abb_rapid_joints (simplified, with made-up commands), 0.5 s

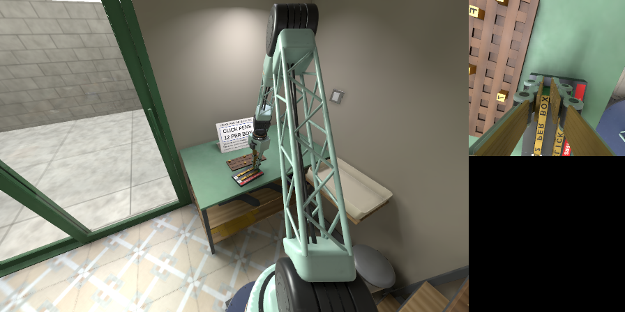R joints 27 48 107 1 25 -125, 708 -337 46, 1 0 -100, -99 -13 -1, 13. Torso joints 144. Base. Camera 55 171 804, 68 -35 -64, -46 -89 0
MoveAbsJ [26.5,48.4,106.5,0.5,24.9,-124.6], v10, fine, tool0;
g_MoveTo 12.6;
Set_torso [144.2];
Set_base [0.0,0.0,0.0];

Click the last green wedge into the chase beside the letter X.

MoveAbsJ [26.5,48.8,106.4,0.3,24.6,-124.3], v10, fine, tool0;
g_MoveTo 0.0;
